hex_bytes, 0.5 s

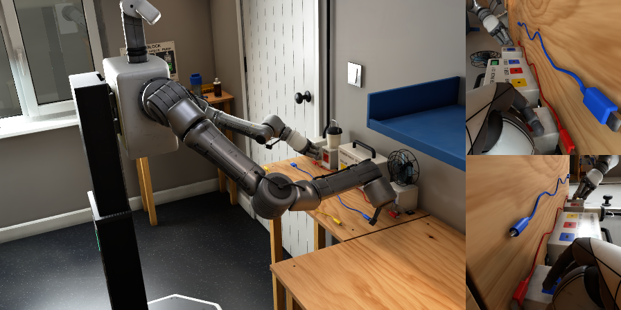R 482 809 1416, 73 62 29, -36 0 93, 16, tips 16 28 123, 17 74 124, 6 47 81, -11 44 72. L 292 810 1891, 73 61 29, -37 0 93, 16, tips 16 -28 122, 18 -73 123, 7 -47 80, -11 -43 72. Camera 845, -3 38 92, 100 7 0

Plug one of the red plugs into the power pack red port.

8E07F58C9814800814D8E8008008008008008008008008008008008008D67FA8BA81280380ED87800800800800800800800800800800800800
